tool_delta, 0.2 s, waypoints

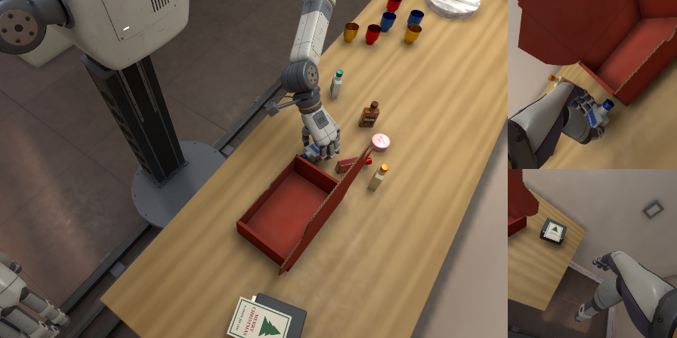R -316 510 87, 0 100 0, 76 0 -65, 96, tips 15 -12 123, 21 106 124, 4 106 125, -13 107 122, -28 104 102. L 172 780 517, 4 100 3, -60 0 80, 40, tips 15 -15 124, 21 -70 126, 4 -70 125, -13 -68 121, -28 -90 109. Base. Camera 823, 0 86 51, 100 0 0

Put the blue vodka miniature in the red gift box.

R500500500 L494498460501500518484t502468492i499517494m500509497r500503499l500500500 B500500500
